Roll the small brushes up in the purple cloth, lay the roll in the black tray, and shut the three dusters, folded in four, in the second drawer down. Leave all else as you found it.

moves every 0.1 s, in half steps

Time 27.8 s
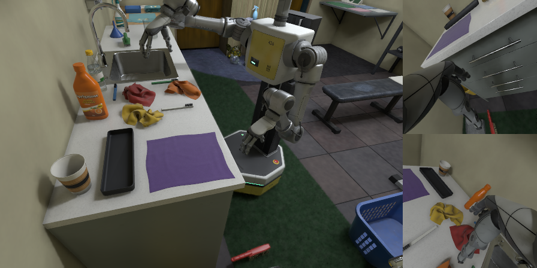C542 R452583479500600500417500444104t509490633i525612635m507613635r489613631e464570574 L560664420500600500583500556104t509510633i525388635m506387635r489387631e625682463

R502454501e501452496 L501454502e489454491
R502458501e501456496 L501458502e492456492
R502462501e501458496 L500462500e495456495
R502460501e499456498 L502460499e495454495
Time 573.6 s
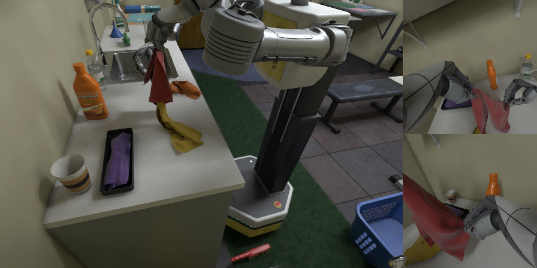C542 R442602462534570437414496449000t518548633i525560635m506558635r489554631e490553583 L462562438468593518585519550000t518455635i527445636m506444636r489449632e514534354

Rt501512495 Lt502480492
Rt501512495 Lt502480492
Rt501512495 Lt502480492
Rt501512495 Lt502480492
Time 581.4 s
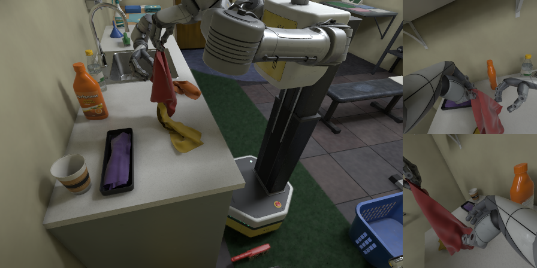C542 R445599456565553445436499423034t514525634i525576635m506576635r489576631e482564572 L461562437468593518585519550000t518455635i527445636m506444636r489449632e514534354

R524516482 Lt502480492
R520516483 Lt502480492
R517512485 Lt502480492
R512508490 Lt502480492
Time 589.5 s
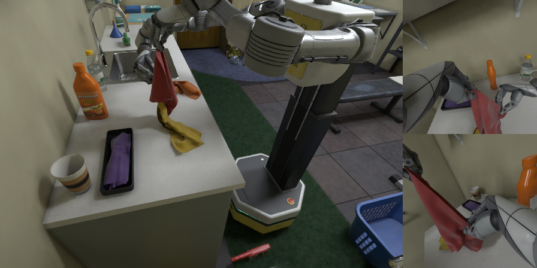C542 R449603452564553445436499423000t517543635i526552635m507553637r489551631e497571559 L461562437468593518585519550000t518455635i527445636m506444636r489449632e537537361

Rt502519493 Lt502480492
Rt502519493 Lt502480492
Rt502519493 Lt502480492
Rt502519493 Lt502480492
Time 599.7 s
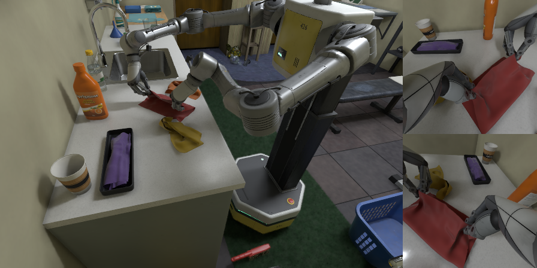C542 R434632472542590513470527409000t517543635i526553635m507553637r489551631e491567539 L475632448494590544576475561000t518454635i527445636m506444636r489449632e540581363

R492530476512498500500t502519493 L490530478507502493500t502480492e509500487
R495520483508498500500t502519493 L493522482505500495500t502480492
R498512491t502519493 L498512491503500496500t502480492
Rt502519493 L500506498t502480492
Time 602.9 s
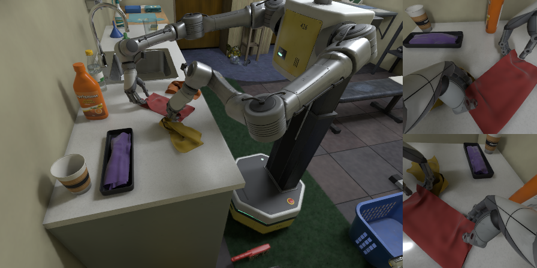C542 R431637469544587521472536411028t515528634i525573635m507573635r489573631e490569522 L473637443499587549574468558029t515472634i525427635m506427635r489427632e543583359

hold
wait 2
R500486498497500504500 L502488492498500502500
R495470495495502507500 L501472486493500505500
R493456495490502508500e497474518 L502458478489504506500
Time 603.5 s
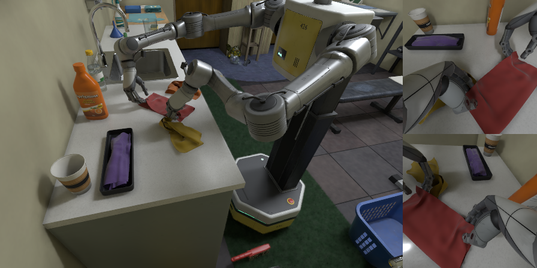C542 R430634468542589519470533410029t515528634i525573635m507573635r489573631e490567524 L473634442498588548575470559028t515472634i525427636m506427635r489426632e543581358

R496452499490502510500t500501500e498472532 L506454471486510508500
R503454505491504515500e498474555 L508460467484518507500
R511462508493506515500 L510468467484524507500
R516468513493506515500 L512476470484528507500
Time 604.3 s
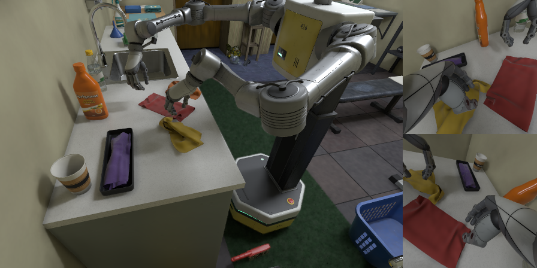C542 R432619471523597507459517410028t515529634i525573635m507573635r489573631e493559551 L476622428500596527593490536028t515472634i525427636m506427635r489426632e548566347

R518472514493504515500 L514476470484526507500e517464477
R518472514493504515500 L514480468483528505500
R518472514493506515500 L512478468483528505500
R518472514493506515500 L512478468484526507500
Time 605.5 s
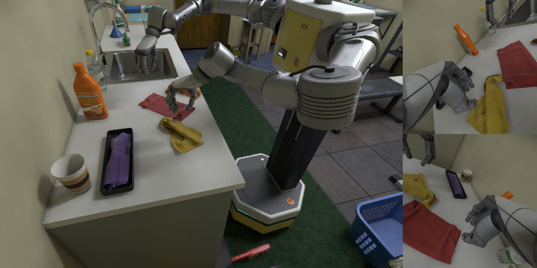C542 R438605478497600495449494414028t515529634i525573635m507573635r489573631e503553575 L481610412494600500599506491028t515472634i525427636m506427635r489426632e560552335

hold
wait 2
R502500500 L504500501
R500500500
hold
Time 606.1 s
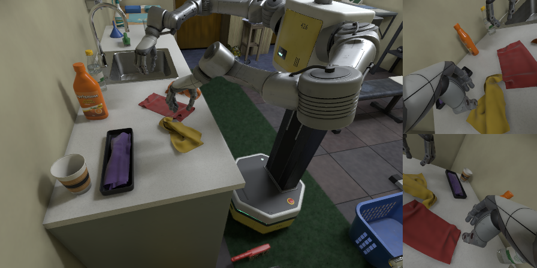C542 R438605478497600495449495414028t515529634i525573635m507573635r489573631e503553575 L481610412495600501599505491028t515472634i525427636m506427635r489426632e560552335

L502500500
hold
hold
L502512490500494500500t499503500i500496500m500496500r500496500
L500524478500488498500
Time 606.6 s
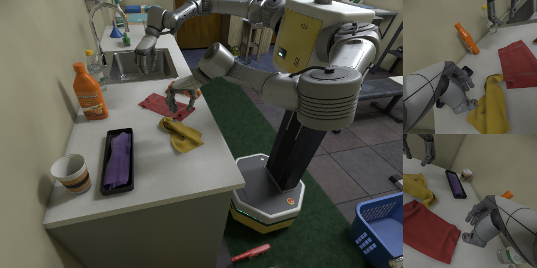C542 R438605478497600495449495414028t515529634i525573635m507573635r489573631e503553575 L481611410495600500600505494032t515473634i525425636m506425635r489424632e560552335

L501538464500478498500e505512497
L501544453500472498500
L500550449500470498500
L498550449498470498500
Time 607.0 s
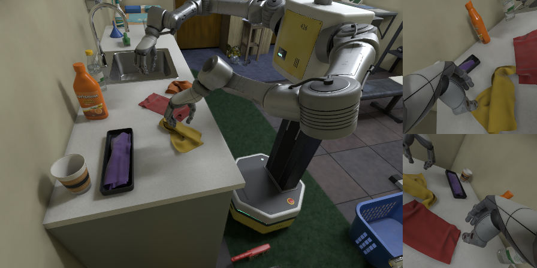C542 R438605478497600495449495414028t515529634i525573635m507573635r489573631e503553575 L481621401497600500599503513035t514475634i525423636m506423635r489422632e562557333

L499552453498470498500
L498556457500472498500
L499560465500480498500
L497562471498486500500e499530506
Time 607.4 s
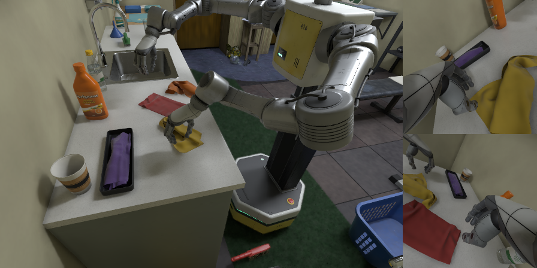C542 R438605478497600495449495414028t515529634i525573635m507573635r489573631e503553575 L480632392499600500595501530035t514475634i525423636m506423635r489422632e563564333

L498552479498492500500e499520504
L500540488500496500500
L501522494500498502500
L502508498500498502500
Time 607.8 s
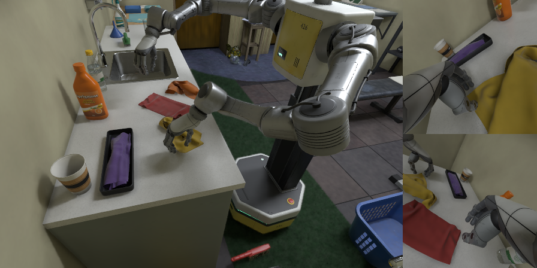C542 R438605478497600495449495414028t515529634i525573635m507573635r489573631e503553575 L479639390498600499594502533035t514475634i525423636m506423635r489422632e563569334

hold
hold
L502508500
L500514498
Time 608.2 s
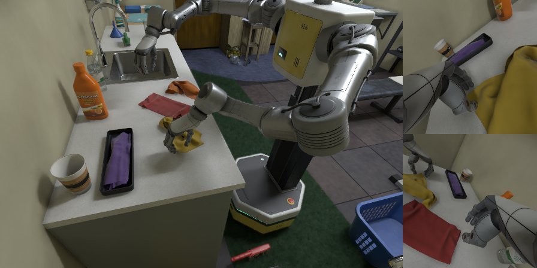C542 R438605478497600495449495414028t515529634i525573635m507573635r489573631e503553575 L479640390498600499594502534035t514475634i525423636m506423635r489422632e563569334

L500518498
L502518500
L502512500
hold
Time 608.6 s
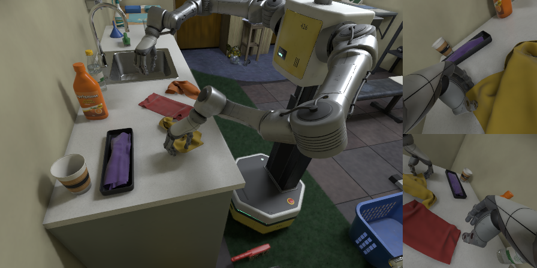C542 R438605478497600495449495414028t515529634i525573635m507573635r489573631e503553575 L479643390498600500594502534035t514475634i525423636m506423635r489422632e563571335

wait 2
L502502500
L502506500
L502508500
L502508500
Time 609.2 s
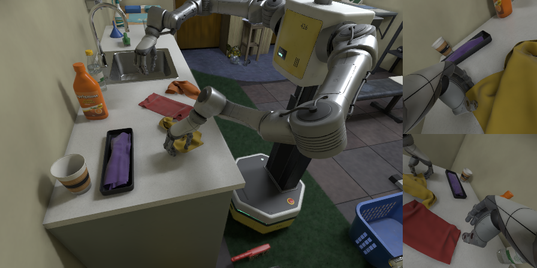C542 R438605478497600495449495414028t515529634i525573635m507573635r489573631e503553575 L479643390498600499594502534035t514475634i525423636m506423635r489422632e563572335

L502508500
Lt500500501
L502508498
hold
Lt500501500
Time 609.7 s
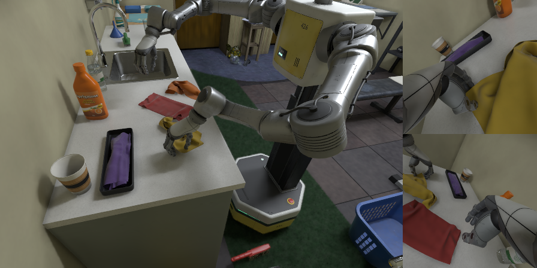C542 R438605478497600495449495414028t515529634i525573635m507573635r489573631e502553574 L479643390499600500594501534035t514475634i525423636m506423635r489422632e563572335

Lt500501500
hold
Lt501497500i500503500m500503500r500504500
Li500502500m500501500r500506500
L504506501t501491499i500505499m500502500r500506500
Lt501483496i499509498m500504499r500504500
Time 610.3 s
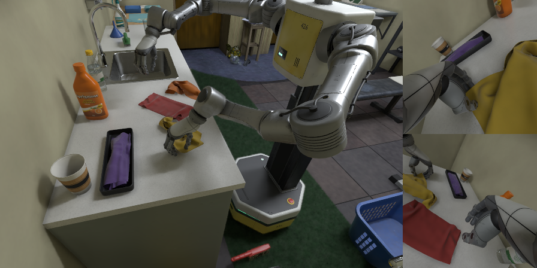C542 R438605478497600495449495414028t515529634i525573635m507573635r489573631e502553574 L479643390499600500594501534031t515473634i525426635m506425635r489428632e563572335

Lt502480494i499511497m500505498
L502504498t501486496m500505499r500503500
Lt499497500i500502500r500503500
L504504501t498505503i501498502m500501501
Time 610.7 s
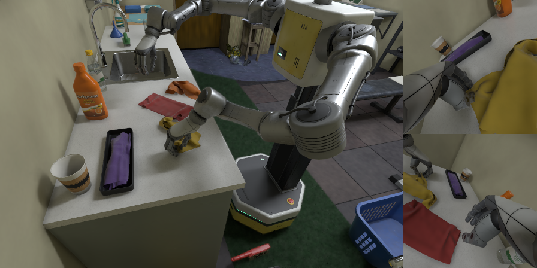C542 R438605478497600495449495414028t515529634i525573635m507573635r489573631e503553575 L479644390498600499594502534005t518455630i524436633m506431634r489431632e563572335

L502506500t498507503r500503500
L502508500t498506502m500500501r500503500
Lm500501501r500503500
Lt499506502i500497501m500500501r500502500
hold
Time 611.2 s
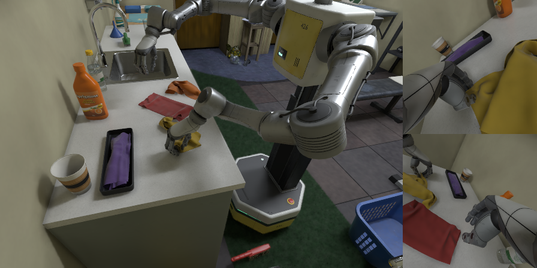C542 R438605478497600495449495414028t515529634i525573635m507573635r489573631e502553574 L479644390498600499594502534010t517460632i524435634m506432635r489436632e563572335

L504508501t499506502i500497501r500498500
L504506501t499505502i501499501m500502501
Lt499500500i500501500m500501500r500501500
Lt500492498i499506499m500503499r500503500
Lt501485495i499510497m500505498r500504500
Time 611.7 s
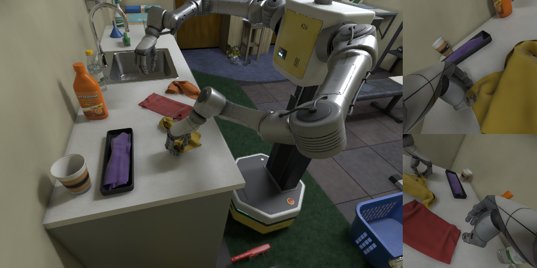C542 R438605478497600495449495414028t515529634i525573635m507573635r489573631e502553574 L479643390498600499594502534009t517460632i524436635m506434635r489436632e563572335

L504506499t501486495
Lt500491497m500504499
Lt500491497i499506498r500501500
L504506501t500491497i499507498r500502500
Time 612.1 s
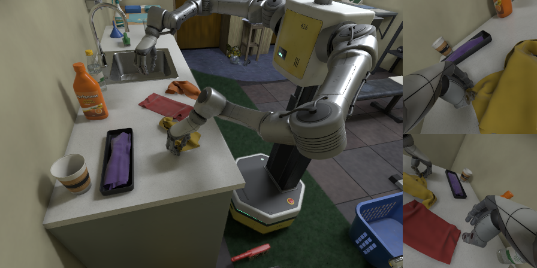C542 R438605478497600495449495414028t515529634i525573635m507573635r489573631e503553575 L479644390498600499594502534000t518453631i524439634m506438633r489438632e563572335

Lt500491497m500502500
Lt500491497
L502508500t500490496i499509497m500503499r500502500
Lt500490496
Lt500490496
Lt500489496
L504508501t500489496
Lt500489496
Lt500489496
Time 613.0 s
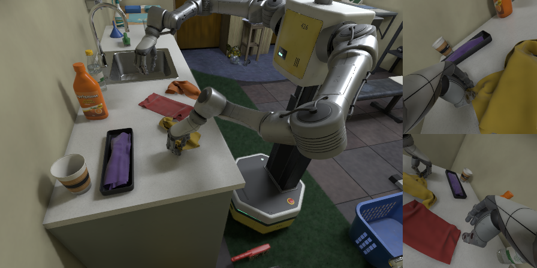C542 R438605478497600495449495414028t515529634i525573635m507573635r489573631e502553574 L479644390498600499594502534000t518453632i525439634m506440633r489442632e564572335

Lt500489496
Lt500489496
L502498500t500489496i498509497
L502490502t500489496i498510497m500502500r500501500
L501476504t500489496m500503500
L501458506t500489495
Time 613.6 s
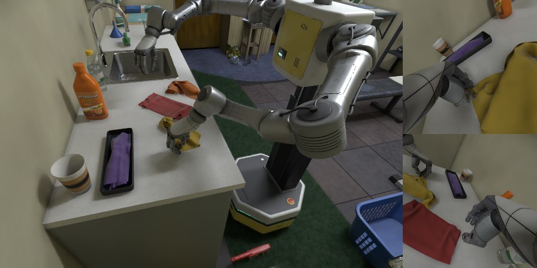C542 R438605478497600495449495414028t515529634i525573635m507573635r489573631e503553574 L479641390498600500594502534000t518453632i524439635m506441634r489442632e563571334

L500448508500502498500t501488495i499511496m500503499r500501500
L498446512502504498500t501487495r500502500
L498448512504504501500t501487495e492458498
L497448514506504501500t501487495i498511496e494462499
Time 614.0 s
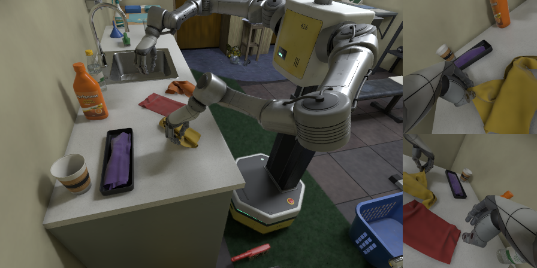C542 R438605478497600495449495414028t515529634i525573635m507573635r489573631e503553575 L478630392498600501595501532000t518453632i525439635m506442634r489444632e562564334

L497448514506506501500t501487495m500503499e496468499
L497448516506506501500t501487495e496468499
L497450516506506503500t501487495e496466499
L495450517506506501500t501487495i498512496
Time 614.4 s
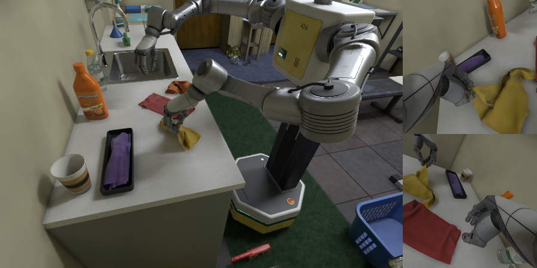C542 R438605478497600495449495414028t515529634i525573635m507573635r489573631e503553575 L477619396497600505596501528000t518452632i525439635m506442634r489444632e562558333

L494450519506506501500t501487495
L494452521508508502500t501487495
L493454525507508503500t501486494m500504499r500501500
L495456527507506503500t501486494
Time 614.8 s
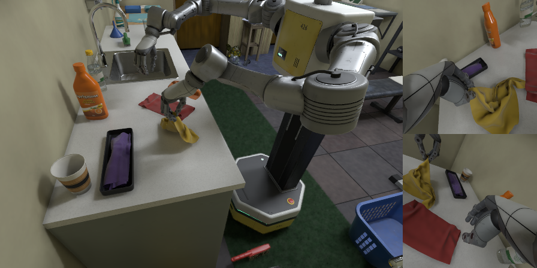C542 R438605478497600495449495414028t515529634i525573635m507573635r489573631e503553575 L475609400496599510597501523000t518453633i526440635m506442634r489445632e562553333

L495456527507506503500t501486494i497512496
L493456527506508503500t501485494
L493462525506506503500t501485494
L496470522506504501500t501485494i498513495r500501500
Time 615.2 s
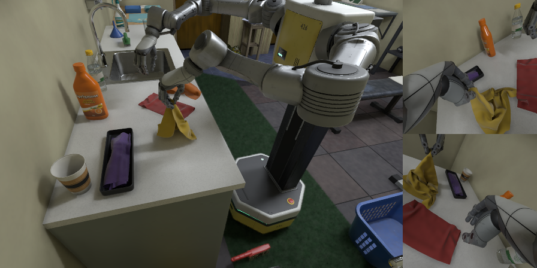C542 R438605478497600495449495414028t515529634i525573635m507573635r489573631e503553575 L473600406495599515598502519000t518453633i525440636m507443634r489445632e560549335

L500482512504502501500t501485494
L501492504t501485494m500504498
Lt501485494
Lt501485494
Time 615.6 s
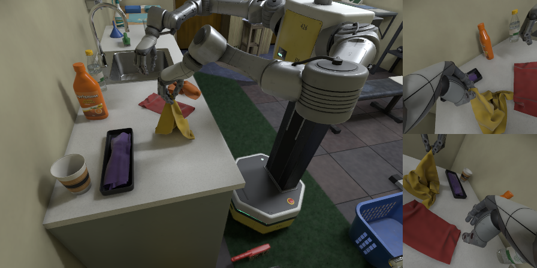C542 R438605478497600495449495414028t515529634i525573635m507573635r489573631e503553575 L473597408495598516598502518000t518453633i526440636m507443634r489446632e559548335

Lt501485494m499504498
Lt501485494
Lt501485494
Lt501485493
Lt501485493
Lt501485493
L500496502500502500500t501485494
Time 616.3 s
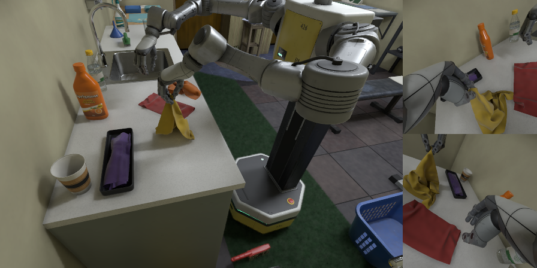C542 R438605478497600495449495414028t515529634i525573635m507573635r489573631e503553575 L473597408495598517598502518000t518453633i526440636m506443634r489446632e559548335

L498488508502502502500t501484494e495486503
L495476513504504503500t501484494
L493466517506506503500t501485493
L490464519506506503500t501485493
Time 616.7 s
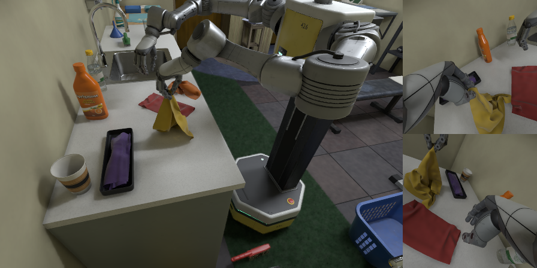C542 R438605478497600495449495414028t515529634i525573635m507573635r489573631e503553575 L471593411494598519599503515000t518453633i526440636m506443634r489446632e558546336

L490464520506506503500t501485493
L488462520506504503500t501484493
L488460518507504503500t501484493
L490462519507506505500t501484493
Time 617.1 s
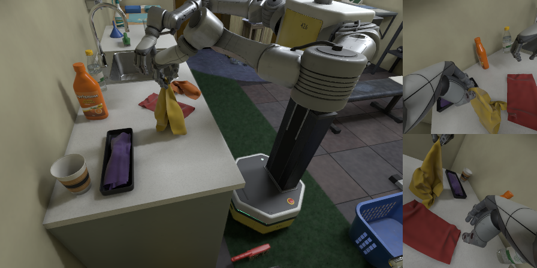C542 R438605478497600495449495414028t515529634i525573635m507573635r489573631e503553575 L468585415493597523599505512000t518453633i526440636m506443634r489446632e557543338

L492462519505506505500t501484493
L490462520506506503500t501484493
L490462520506506503500t501484493
L491468517506504503500t501484493e490482512
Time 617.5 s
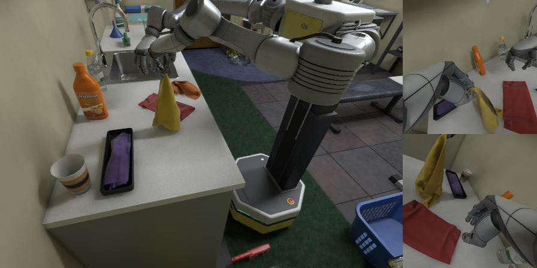C542 R438605478497600495449495414028t515529634i525573635m507573635r489573631e503553575 L466576419491596528599507507000t518453633i526440636m506443634r489446632e555540339

L496476511506502503500t501484493e492484511
L499486506504502503500t501484493
Lt501484493
Lt501484494
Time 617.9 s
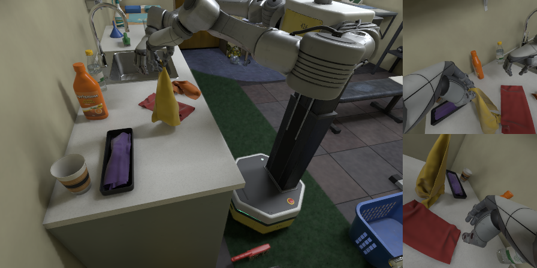C542 R438605478497600495449495414028t515529634i525573635m507573635r489573631e503553575 L464573421490595530599508506000t518453633i526440636m506443634r489446632e554538340

Lt501484494
Lt501484493
Lt501485493
Lt501485493
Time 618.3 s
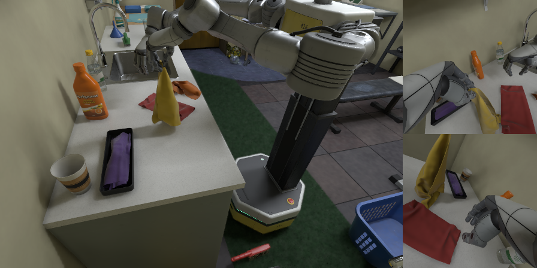C542 R438605478497600495449495414028t515529634i525573635m507573635r489573631e503553575 L464573421490595530599508506000t518453633i526440636m506443634r489446632e554538340

Lt501485493
Lt501484493
Lt501484493
Lt501484494
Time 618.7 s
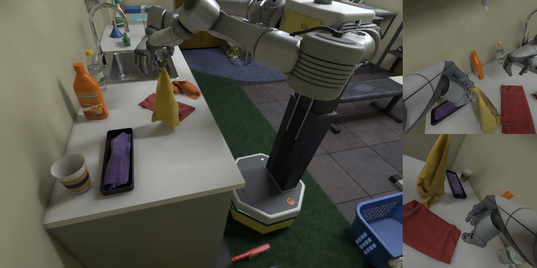C542 R438605478497600495449495414028t515529634i525573635m507573635r489573631e503553575 L464573421490595530599508506000t518453633i526440636m506443634r489446632e554538340

Lt501484494
Lt501484493
Lt501485493
Lt501485493
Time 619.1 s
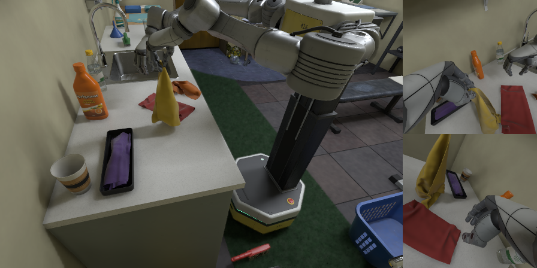C542 R438605478497600495449495414028t515529634i525573635m507573635r489573631e503553575 L464573421490595530599508506000t518453633i526440636m506443634r489446632e554538340

Lt501485493
Lt501484493
Lt501484493
Lt501484493
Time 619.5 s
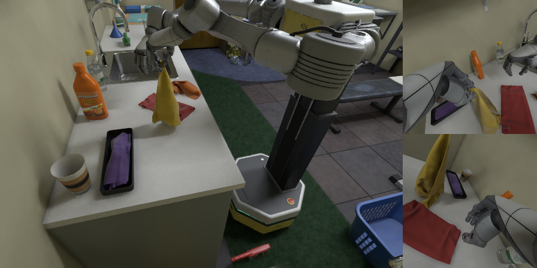C542 R438605478497600495449495414028t515529634i525573635m507573635r489573631e503553575 L464573421490595530599508506000t518453633i526440636m506443634r489446632e554538340

Lt501484493
Lt501484493
Lt501484493
Lt501484493
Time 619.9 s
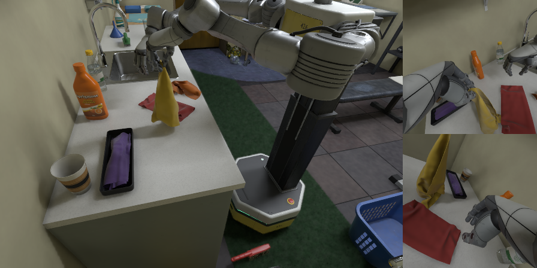C542 R438605478497600495449495414028t515529634i525573635m507573635r489573631e503553575 L464573421490595530599508506000t518453633i526440636m506443634r489446632e554538340

Rt500499500i500501500r500501500 Lt501484493
R507502497498504500500m500501500 Lt501484493
R511502496496508497500 Lt501484493
R518502493493514495500 Lt501484493
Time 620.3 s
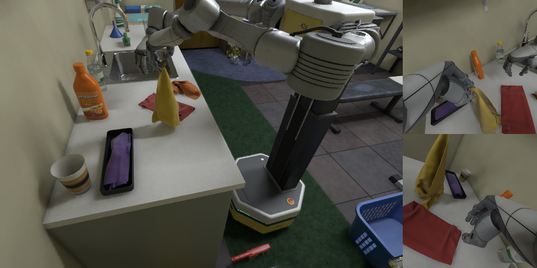C542 R439605477498600494447494415029t515528634i525574635m507574635r489574631e503553575 L464573421490595530599508506000t518453633i526440636m506443634r489446632e554538340

R524502490489522492500 Lt501484493
R529504489487526491500 Lt501484493
R529506489488528490500 Lt501484493
R529506487488528490500 Lt501484493
